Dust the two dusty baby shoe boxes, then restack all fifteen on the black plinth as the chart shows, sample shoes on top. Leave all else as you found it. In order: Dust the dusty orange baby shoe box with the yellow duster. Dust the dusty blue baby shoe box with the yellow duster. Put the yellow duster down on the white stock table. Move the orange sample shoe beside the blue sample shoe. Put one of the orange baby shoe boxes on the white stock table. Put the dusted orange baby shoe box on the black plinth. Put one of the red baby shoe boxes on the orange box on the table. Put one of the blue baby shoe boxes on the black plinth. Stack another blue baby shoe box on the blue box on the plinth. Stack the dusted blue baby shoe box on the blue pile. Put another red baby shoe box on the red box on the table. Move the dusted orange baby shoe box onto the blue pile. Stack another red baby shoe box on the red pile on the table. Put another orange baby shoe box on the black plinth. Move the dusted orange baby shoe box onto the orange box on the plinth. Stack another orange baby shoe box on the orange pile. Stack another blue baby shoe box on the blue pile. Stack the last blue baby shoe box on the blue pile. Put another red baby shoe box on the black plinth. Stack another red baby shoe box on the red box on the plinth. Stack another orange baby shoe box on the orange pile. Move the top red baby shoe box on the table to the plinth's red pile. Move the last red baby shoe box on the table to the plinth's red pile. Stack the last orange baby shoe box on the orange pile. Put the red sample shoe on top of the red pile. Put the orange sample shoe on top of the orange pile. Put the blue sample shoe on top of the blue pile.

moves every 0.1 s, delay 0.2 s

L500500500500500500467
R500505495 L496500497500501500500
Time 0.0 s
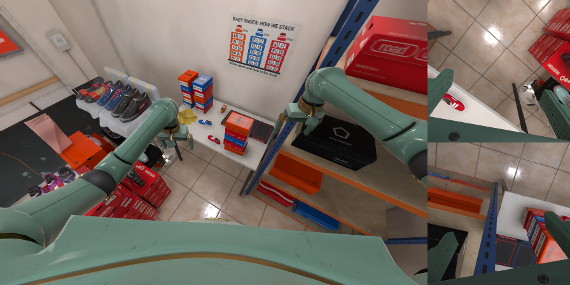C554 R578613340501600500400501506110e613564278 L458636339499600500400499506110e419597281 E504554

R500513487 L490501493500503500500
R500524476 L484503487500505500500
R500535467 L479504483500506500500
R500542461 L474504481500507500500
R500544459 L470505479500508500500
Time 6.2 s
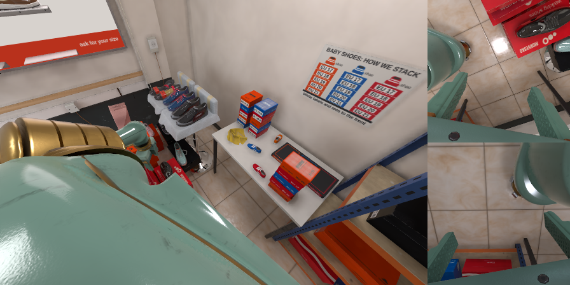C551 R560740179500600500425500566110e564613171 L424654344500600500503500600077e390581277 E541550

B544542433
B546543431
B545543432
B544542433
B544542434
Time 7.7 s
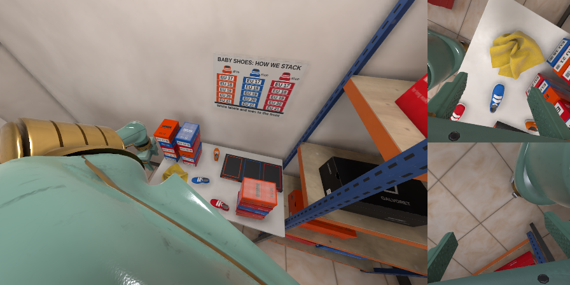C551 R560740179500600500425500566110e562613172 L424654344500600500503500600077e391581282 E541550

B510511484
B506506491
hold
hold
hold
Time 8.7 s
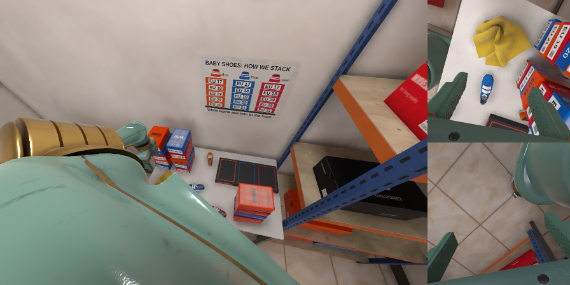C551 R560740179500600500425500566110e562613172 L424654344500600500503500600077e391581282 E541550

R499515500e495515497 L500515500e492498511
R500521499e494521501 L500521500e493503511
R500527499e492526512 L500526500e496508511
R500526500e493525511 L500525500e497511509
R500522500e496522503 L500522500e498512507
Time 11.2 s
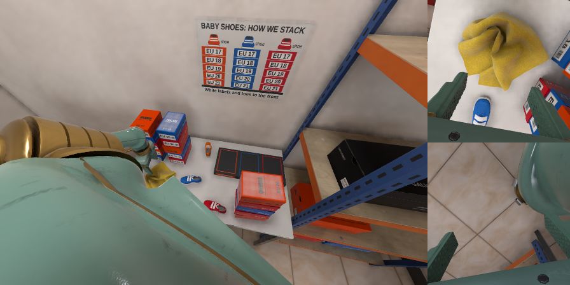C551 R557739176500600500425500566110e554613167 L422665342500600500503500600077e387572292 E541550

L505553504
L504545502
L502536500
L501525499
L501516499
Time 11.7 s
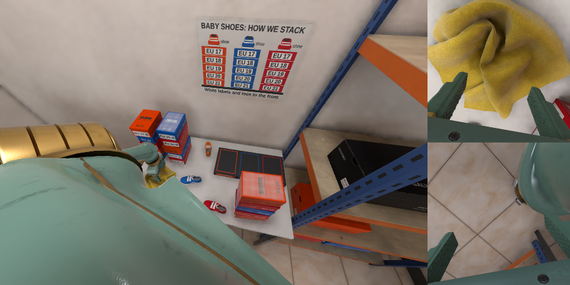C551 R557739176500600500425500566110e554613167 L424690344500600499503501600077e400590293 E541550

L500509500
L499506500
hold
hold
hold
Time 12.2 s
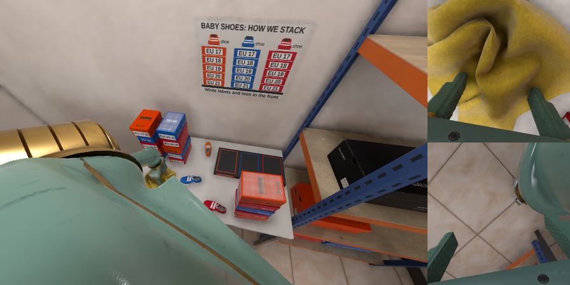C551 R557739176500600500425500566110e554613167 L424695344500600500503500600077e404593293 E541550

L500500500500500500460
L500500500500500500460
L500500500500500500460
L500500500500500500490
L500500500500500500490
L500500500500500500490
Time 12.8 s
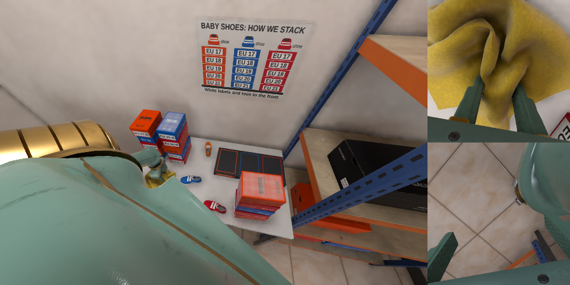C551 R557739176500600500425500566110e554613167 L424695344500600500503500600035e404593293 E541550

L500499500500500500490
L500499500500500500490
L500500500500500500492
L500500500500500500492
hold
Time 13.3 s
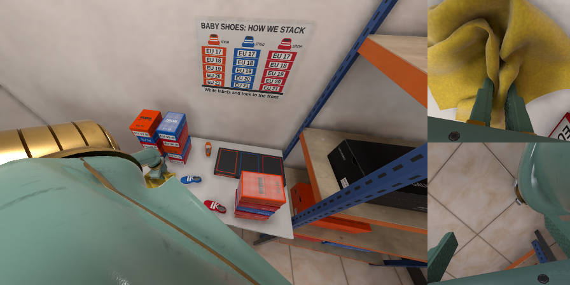C551 R557739176500600500425500566110e554613167 L424695344500600500503500600009e404593293 E541550

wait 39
L500497500
L500491500
L500482500
L500471500e482482497
L499460499e478475498
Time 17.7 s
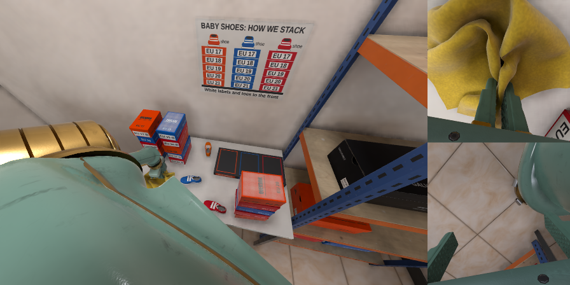C551 R557739176500600500425500566110e554613167 L424691344500600500503500600008e401590293 E541550

L499452500
L499450500
L500452500
L500463500
L501481500
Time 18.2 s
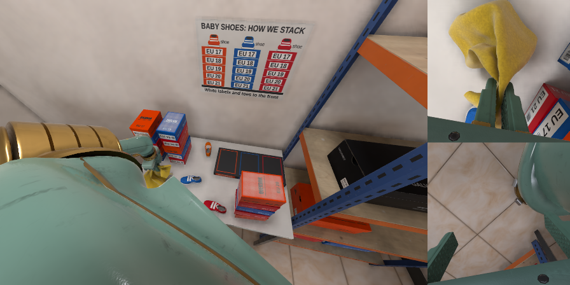C551 R557740176500600500425500566110e554613168 L424667344500600500503500600008e389574294 E541550

hold
hold
hold
hold
hold
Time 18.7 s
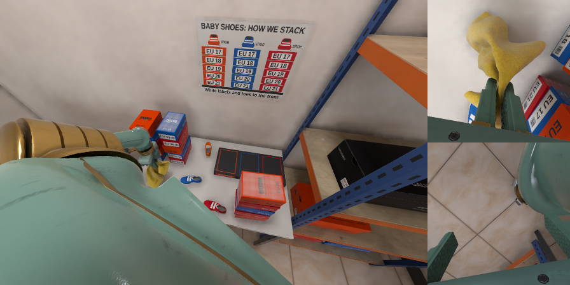C551 R557740176500600500425500566110e554613168 L424663344500600500503500600008e387570294 E541550

hold
hold
hold
L509493497
L520485493e499497501
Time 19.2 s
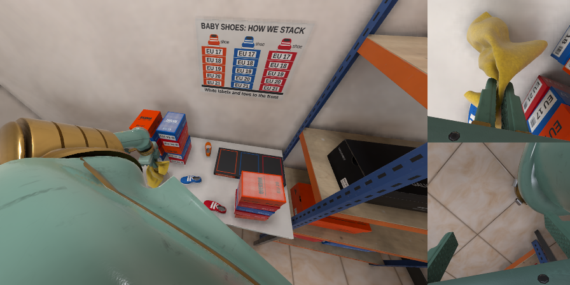C551 R557740176500600500425500566110e554613168 L424663344500600500503500600008e387570294 E541550

L532476490
L540471487
L544469486
L545468486
L546468486
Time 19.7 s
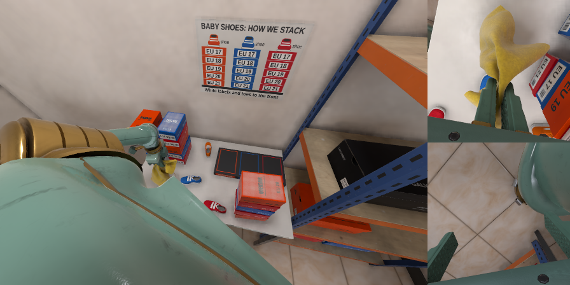C551 R557740176500600500425500566110e554613168 L441650339499600501503499600008e388566299 E541550

L546468485
L545468485e518490535
L545467485e522505528
L544468486e525520521
L544468486e531528519
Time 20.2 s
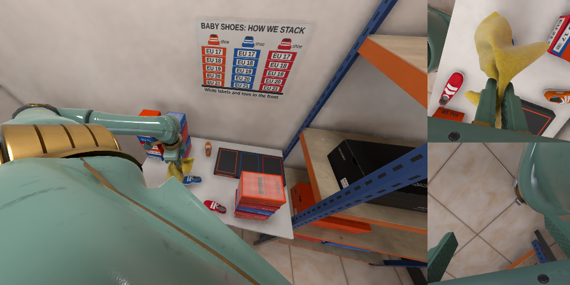C551 R557739176500600500425500566110e554613167 L465633331499600501503499600008e396562316 E541550

L544469486e539529521
L545468486499501500500e546525525
L545468486e551517528
L545468487e555506529
L545467487e558496529
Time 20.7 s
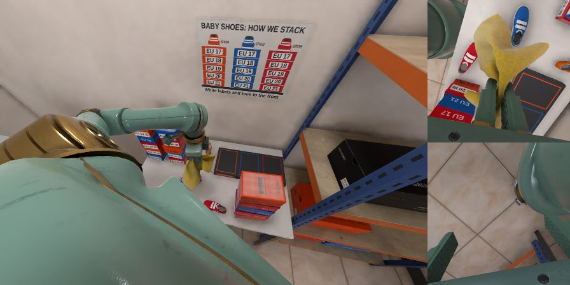C551 R557739176500600500425500566110e554613167 L488616323499600500503500600008e418575329 E541550

L545467486
L546467485
L545469486
L548475485e558473514
L548487485e554481506
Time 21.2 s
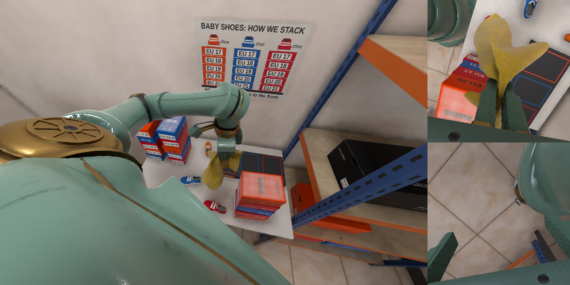C551 R557740176500600500425500566110e554613168 L512600316499600501503499600008e450567342 E541550

L539511488e539507495
L526535491e520533485
L512547495e502545480
L503548499e491545478
L500541500e489537480
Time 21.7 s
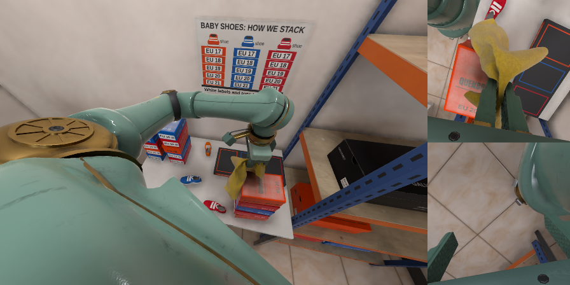C551 R557739176500600500425500566110e553613167 L529608310499600500503500600008e467573339 E541550

L500529500e491526484
L500518500
L499512500
hold
hold
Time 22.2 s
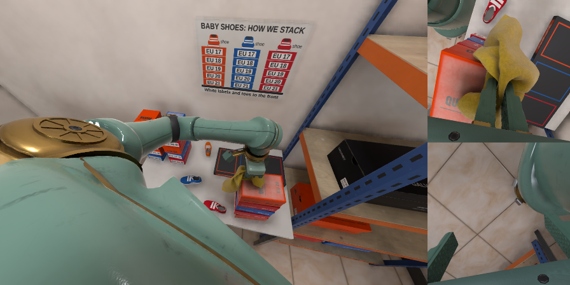C551 R557740176500600500425500566110e554613168 L530623310500600500503500600008e463585332 E541550

L500502501
hold
hold
hold
hold
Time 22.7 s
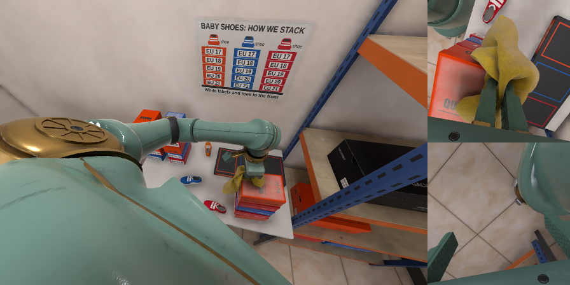C551 R557740176500600500425500566110e554613168 L530623310500600500503500600008e463585332 E541550

L507501499
L517501497
L534500495
L546500494e543502487
L547500493e542502483
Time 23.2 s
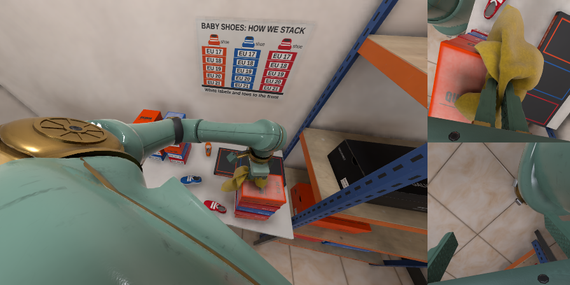C551 R558740176500600500425500566110e554613168 L537623309500600500503500600008e471585330 E541550

L540500494e536501484
L536500495e532499484
L533500493e529499483
L520500484
L504500474
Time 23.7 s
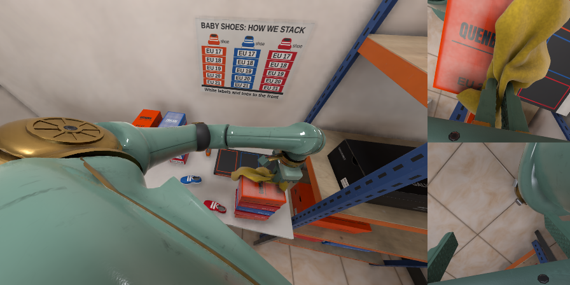C551 R557739176500600500425500566110e554613167 L558623306499600500503500600008e491585322 E541550

L496500469
L492500470
L482500483
L471500497
L464501505e470504515
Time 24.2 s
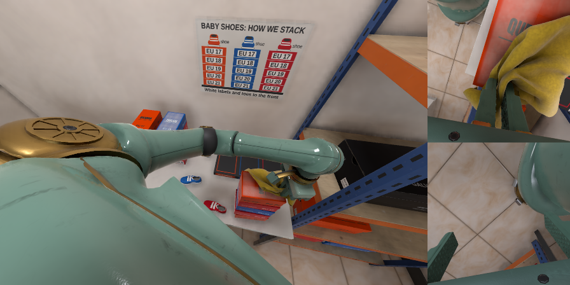C551 R557740176500600500425500566110e553613168 L556623293500600500503500600008e491585321 E541550

L462501507e469504514
L463501506e468502514
L463500505e468500513
L463500506e467500511
L466501508
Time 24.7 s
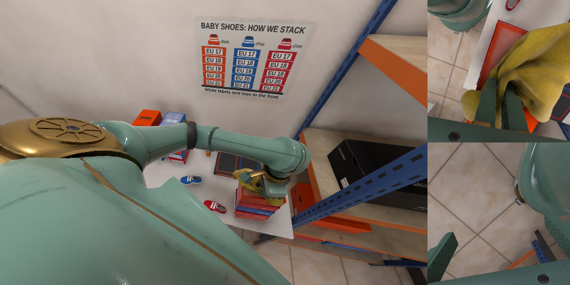C551 R557740176500600500425500566110e553613168 L537623295501600500503500600008e475586328 E541550

L480501517
L495501526
L504501531
L507501530
L517500518e511502497
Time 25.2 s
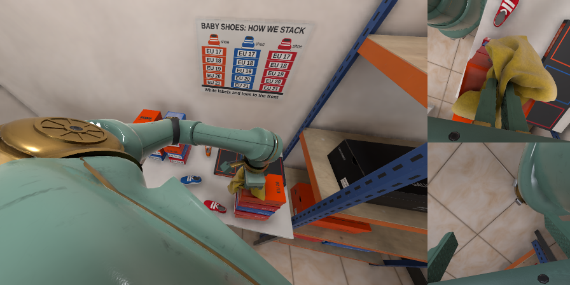C551 R557740176500600500425500566110e554613168 L529623305500600500503500600008e464585332 E541550

L530500504
L537500495
L537500494
L536500495
L536500495e532501484
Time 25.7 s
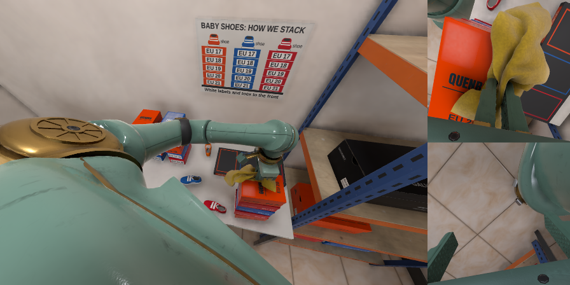C551 R557739176500600500425500566110e553613167 L543623308499600500503500600008e476585329 E541550

L536500494e531502482
L534500492e529500482
L519500484
L504500474
L495500469
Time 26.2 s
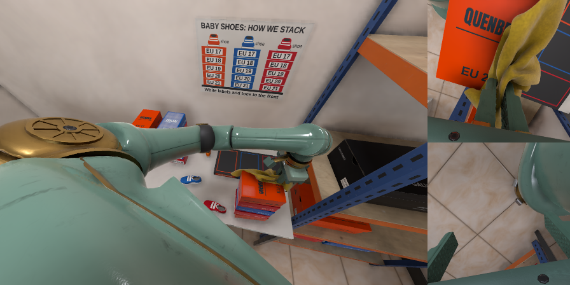C551 R557740176500600500425500566110e553613167 L560623304499600500503500600008e492584321 E541550

L492500471
L482500483
L471500497e478505511
L464501505
L462501506
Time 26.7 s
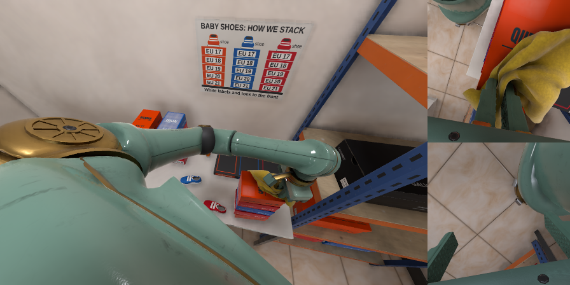C551 R557740176500600500425500566110e553613168 L552623293500600500503500600008e488586322 E541550

L463501505
L463500506e468500513
L463500506e467501510
L466501508
L480501517
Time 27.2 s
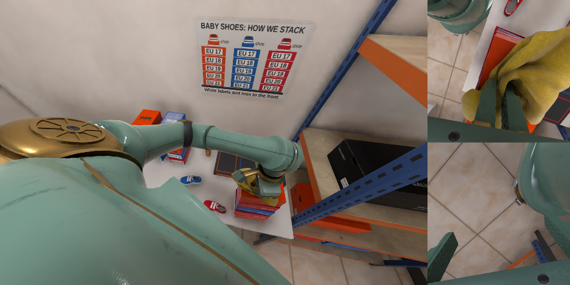C551 R557740176500600500425500566110e553613167 L533623296501600500503500600008e472586329 E541550

L495501526
L504500531
L505500531
L502501520e496502500
hold
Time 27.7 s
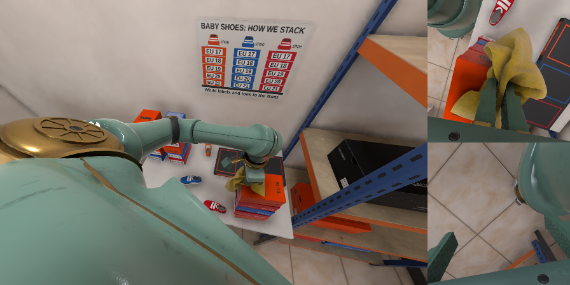C551 R557740176500600500425500566110e553613168 L529623309500600500503500600008e463585332 E541550

L500500500
hold
hold
hold
hold
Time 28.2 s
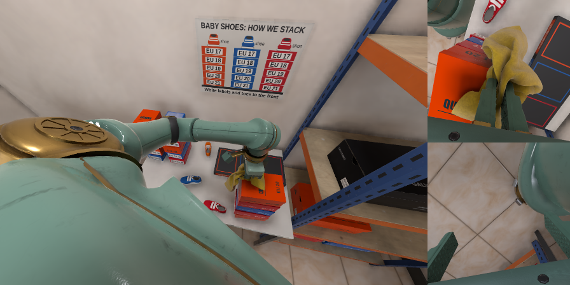C551 R557739176500600500425500566110e554613167 L529623310500600500503500600008e463585332 E541550

L500489500
L500475500
L500460500
L498451501e509459521
L492449505e502457520
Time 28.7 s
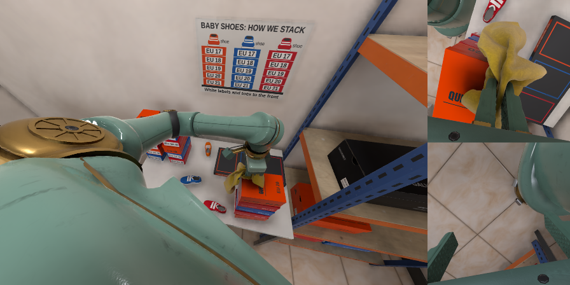C551 R557739176500600500425500566110e554613167 L530613310500600500503500600008e465577337 E541550

L485453511e491459518
L472470521e471474512
L461486529e453489506
L454496533e444496500
L454500533e442497495
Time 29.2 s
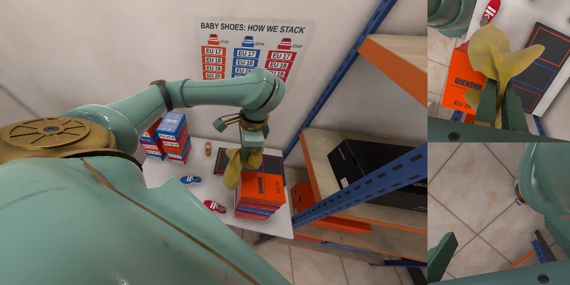C551 R557739176500600500425500566110e554613167 L516594320501600500503500600008e455561344 E541550

L455500533e444496491
L455500534e446496487
L455501534e448491485
L454501535e449486482
L454500534e452483480
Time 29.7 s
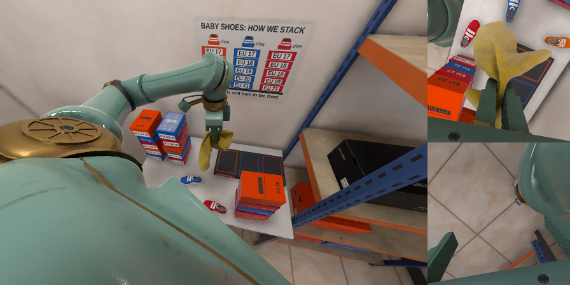C551 R557739176500600500425500566110e554613167 L495595336500600500503500600008e425559339 E541550

L455500533
L455500533
L455500534
L455500534501500500500
L455500534
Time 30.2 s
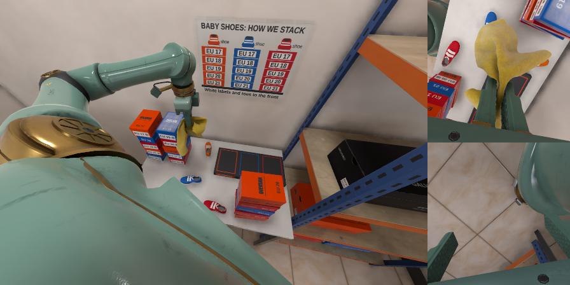C551 R557740176500600500425500566110e554613168 L471595354500600500503501600008e404545329 E541550

L455502533
L458508531
L470525523
L482541513
L493550505
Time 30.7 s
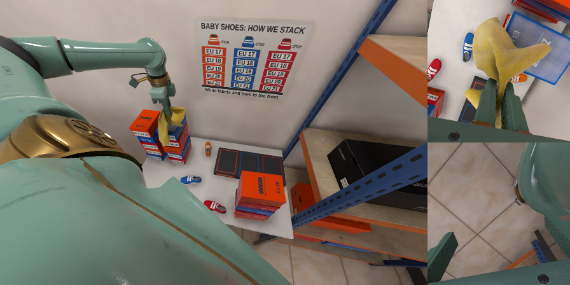C551 R557740176500600500425500566110e554613168 L448602371500600500503500600008e398529323 E541550

L499548500
L501538498
L501526498
L502516499
L501510499
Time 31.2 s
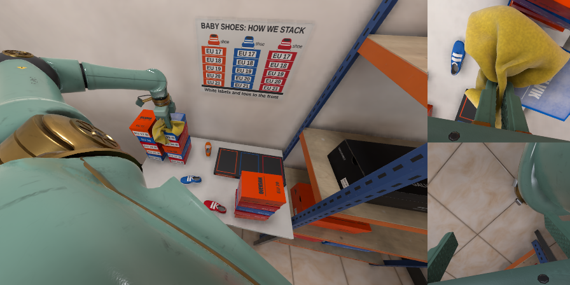C551 R557740176500600500425500566110e554613167 L447621372500600500503500600008e399538325 E541550

hold
hold
hold
hold
hold
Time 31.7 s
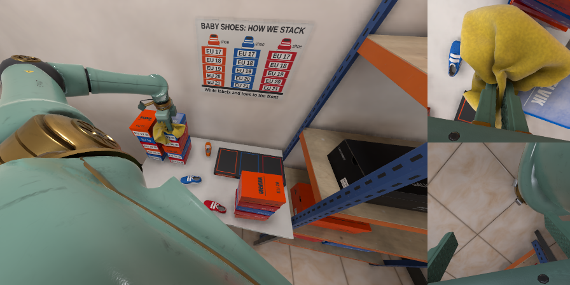C551 R557740176500600500425500566110e554613168 L447623372500600500503500600008e400540326 E541550

L502502506
L504502516
L508501533
L510501546
L511502547e531538516
L510501541501500500500e533527517
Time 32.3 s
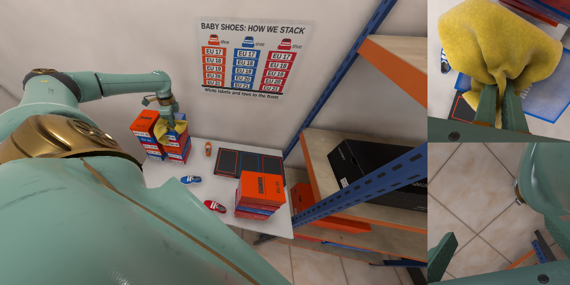C551 R557740176500600500425500566110e554613168 L450623384500600499503501600008e406552330 E541550

L509501537
L506501534
L493501524
L479501514
L469501508
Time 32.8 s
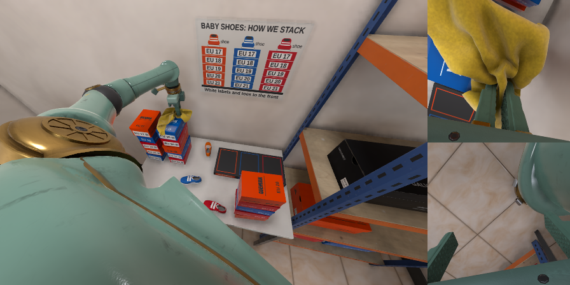C551 R557740176500600500425500566110e553613167 L450623402501600499503501600008e421562337 E541550

L468501504
L477501490
L487502474
L491502463
L492501461
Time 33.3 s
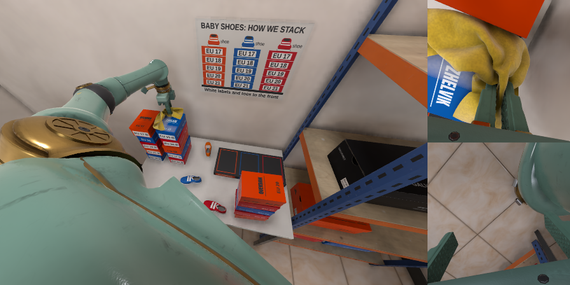C551 R557739176500600500425500566110e553613167 L439623399500600501503499600008e412557332 E541550

L492502462
L493502463
L493501461
L495501463
L508501473
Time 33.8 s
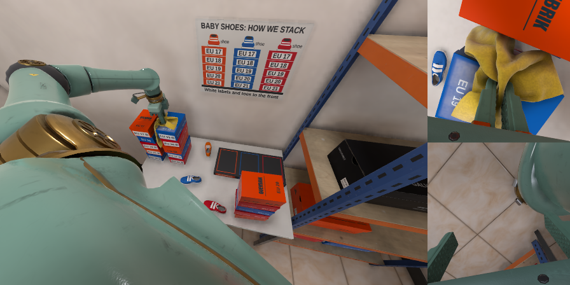C551 R557739176500600500425500566110e554613167 L435623380500600502503498600008e399537325 E541550

L523501485
L532502492
L532501496
L523501509
L514501526
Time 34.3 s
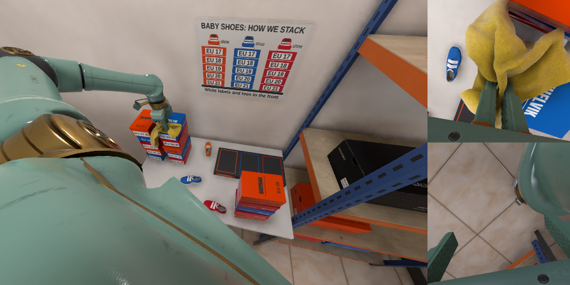C551 R557739176500600500425500566110e554613167 L445623372500600501503499600008e399538325 E541550

L509501536
L509501538
L509501537
L509501536
L508501536
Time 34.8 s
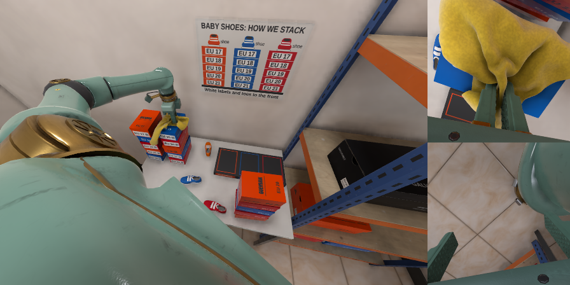C551 R557739176500600500425500566110e554613167 L451623389500600500503500600008e409557331 E541550

L505501535
L492501525
L478501513
L469501507
L468501504
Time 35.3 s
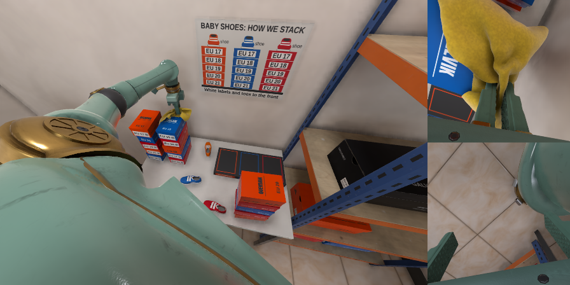C551 R557740176500600500425500566110e553613167 L449623403501600499503501600008e421563336 E541550

L477501490
L485501474
L490501464
L491501462
L492502462
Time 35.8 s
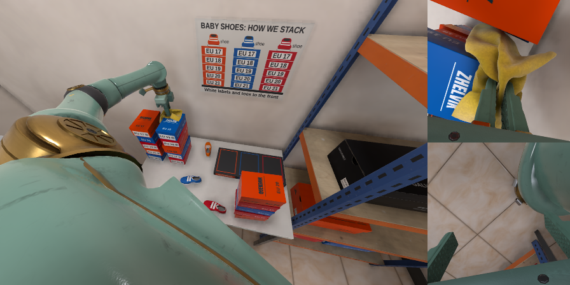C551 R557739176500600500425500566110e554613167 L438623395500600501503499600008e408556330 E541550

L493502462
L493501462
L494501464e493460492
L507501473
L522501485
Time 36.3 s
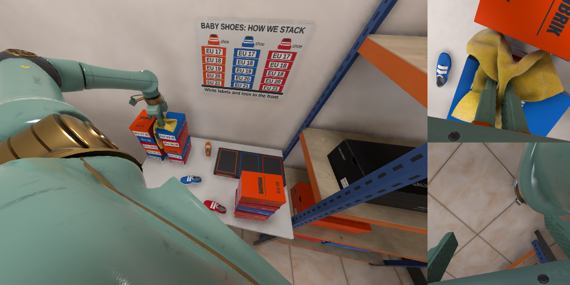C551 R557740176500600500425500566110e554613167 L435623377500600501503499600008e399533325 E541550

L531502492
L531501493
L520501495
L508501498
hold
